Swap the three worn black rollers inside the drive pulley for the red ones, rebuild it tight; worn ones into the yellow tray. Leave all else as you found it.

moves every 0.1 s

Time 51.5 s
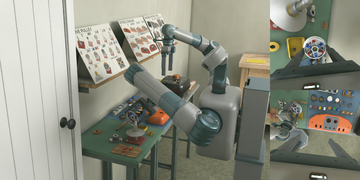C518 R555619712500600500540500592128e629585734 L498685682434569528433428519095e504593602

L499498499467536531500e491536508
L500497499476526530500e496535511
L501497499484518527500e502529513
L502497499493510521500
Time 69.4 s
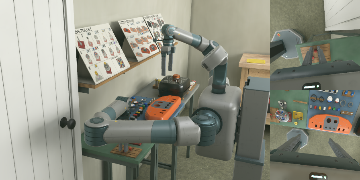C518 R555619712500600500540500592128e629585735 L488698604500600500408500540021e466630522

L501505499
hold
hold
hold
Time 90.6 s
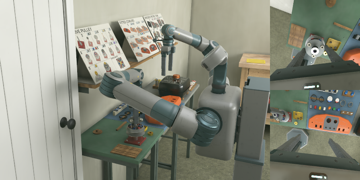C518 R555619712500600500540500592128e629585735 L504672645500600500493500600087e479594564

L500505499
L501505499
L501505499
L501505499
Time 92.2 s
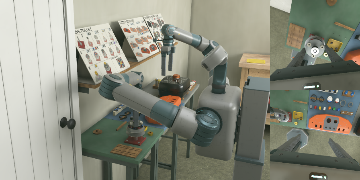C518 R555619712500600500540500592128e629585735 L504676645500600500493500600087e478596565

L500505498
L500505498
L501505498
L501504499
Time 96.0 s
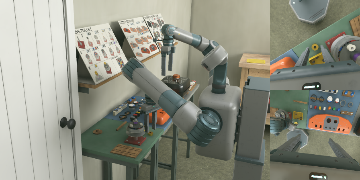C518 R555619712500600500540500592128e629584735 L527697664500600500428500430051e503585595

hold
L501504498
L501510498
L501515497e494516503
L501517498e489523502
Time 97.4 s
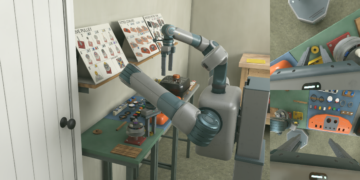C518 R555619712500600500540500592128e629585734 L527704664500600500428500431033e500592596

L500499499500500500460
L501499499500500500490
L501493498500499500490
L500483498500498501490
L496468495500486501500
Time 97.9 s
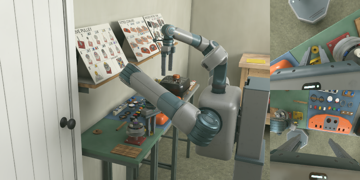C518 R555619712500600500540500592128e629585734 L527703663500600500428500430032e500591596

L492453492500468500500
L487442488500451500500
L483436484500440500500
L478438480500435500500
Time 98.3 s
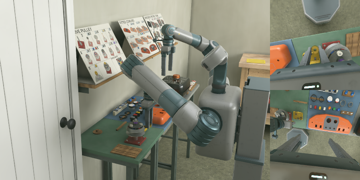C518 R555619712500600500540500592128e629585734 L524687661500600500465500406032e502577589

L473443476500433500500
L468451472500432499500
L462459468500433500500
L462470468500440500500
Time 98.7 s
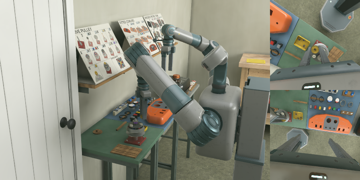C518 R555619712500600500540500592128e629585735 L514670653500600501538501408032e506562577

L467483472499451500500
L477494480499467500500
L487501488500481500500
hold
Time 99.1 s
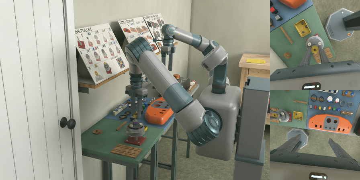C518 R555619712500600500540500592128e629585735 L505666646500600500575500433032e508557571

hold
L500500498
hold
hold
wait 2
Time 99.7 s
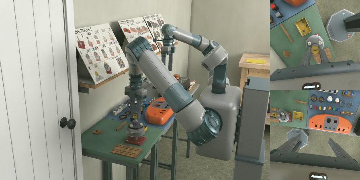C518 R555619712500600500540500592128e629585735 L505667645500600500576500435032e508556571

L501501499
L501503499
L501505499
L500505499
L500505499
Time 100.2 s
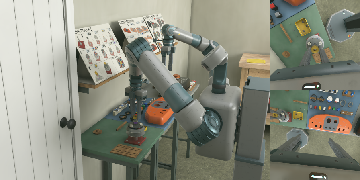C518 R555619712500600500540500592128e629585735 L505669645500600500576500435032e508557572

L500505499
hold
L501501498
L501499499
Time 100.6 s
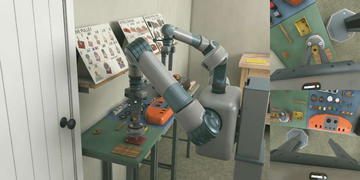C518 R555619712500600500540500592128e629585735 L504670645500600500576500435032e508558572

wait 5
L502499498500525500500
L502499498499549500500
L502499498499569500500
L502499498500576500500
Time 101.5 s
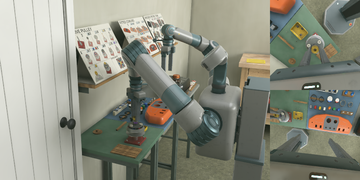C518 R555619712500600500540500592128e629585735 L504670645499600500545500411032e503561570

L502499498500579499500
L502499498500579499500
L502499498500579499500
L502499498499579499500e474533495
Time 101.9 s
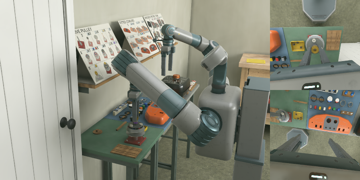C518 R555619712500600500540500592128e629585735 L504670645499600500462500408032e492571567

L502499499499580499500
L502499499499580499500
L502499499500580499500e482530499
L502499499500580499500
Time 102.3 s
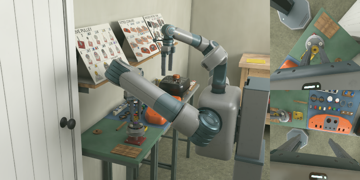C518 R555619712500600500540500592128e629585735 L504670645500600500405500470032e486580565

L502499499500579499500
L502499499500579500500
L502499499500579499500
L502499499500580499500e489526501
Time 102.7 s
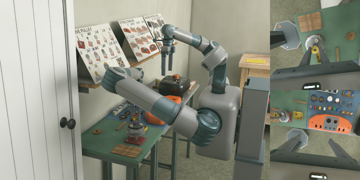C518 R555619712500600500540500592128e629585735 L504670645499600500410500544032e481589564

L502499499500580499500
L502499499500580499500
L502499498500580499500
L502499498499580500500e493522503
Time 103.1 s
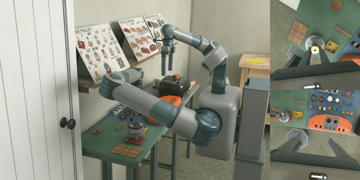C518 R555619712500600500540500592128e629585735 L504670645500600500487500599032e478596564

L502499498499580500500
L502499498499580500500
L502499498499580500500e496519504
L502499498499576500500
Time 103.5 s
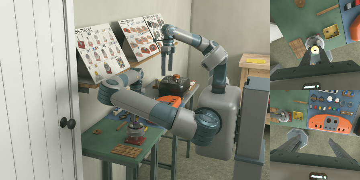C518 R555619712500600500540500592128e629585735 L504670645500600500568500573032e476603565

L502499498499555500500
L502499498499532500500
hold
hold
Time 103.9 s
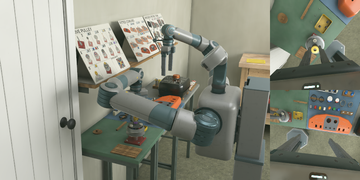C518 R555619712500600500540500592128e629585735 L504670645500600500594500534032e475606565

hold
hold
L502499498500500500511
hold
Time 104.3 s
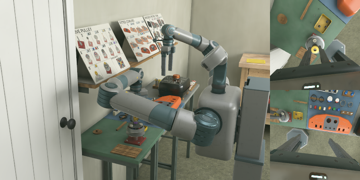C518 R555619712500600500540500592128e629585735 L504670645500600500594500533038e475606565

hold
hold
L500499499499487500500
L500499499499464500500
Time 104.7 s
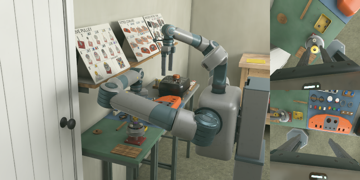C518 R555619712500600500540500592128e629585735 L505670645500600500594500535043e475606565

L501499499500442500500e504486501
L501499499500429501500
L501498498500424500500
L501499498500422500500
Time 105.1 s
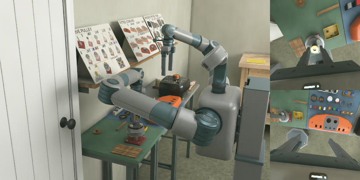C518 R555619712500600500540500592128e629585735 L505670645500600499550501587043e477601565

L500499498500421500500e506481499
L500499499501421500500
L500498499500421501500
L501498499500421500500
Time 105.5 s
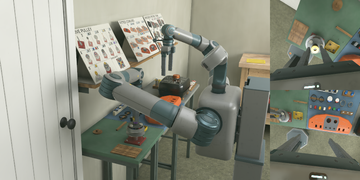C518 R555619712500600500540500592128e629585735 L505670645500600500465500594043e479594565

L501499499500421500500e510478501
L500499498501421500500
L500499498500421501500
L500498498500421501500
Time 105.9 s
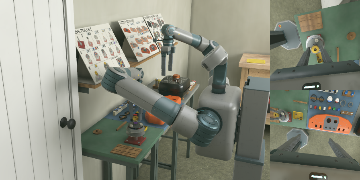C518 R555619712500600500540500592128e629585735 L505670645500600500410500544043e482587565

L501499499500421500500e515475504
L501499499501421500500
L501499499501422500500
L501498499500422501500
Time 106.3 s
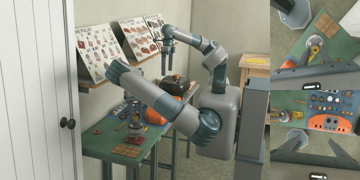C518 R555619712500600500540500592128e629585735 L505670645500600500414500449043e487578565

L500499499500422501500
L500499499500421500500e524471509
L500499499500421500500
L500498498500421500500
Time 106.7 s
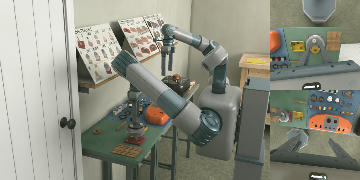C518 R555619712500600500540500592128e629585735 L505670645500600500472500404043e494569567

L501499498500421501500
L500499499500421501500
L501499499500434501500
L500498499500458500500
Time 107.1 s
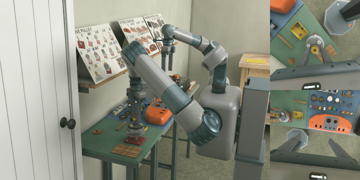C518 R555619712500600500540500592128e629585735 L505670645500600500556500417043e504560571

L500498499500480500500
hold
hold
hold
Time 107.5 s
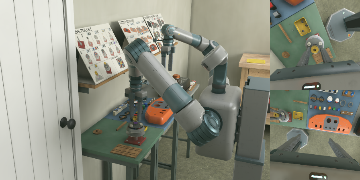C518 R555619712500600500540500592128e629585735 L505670645500600499576500435043e506559572

L501500498500524500460
L501500498500548500460
L501500497500568500468
L501500497500576499500
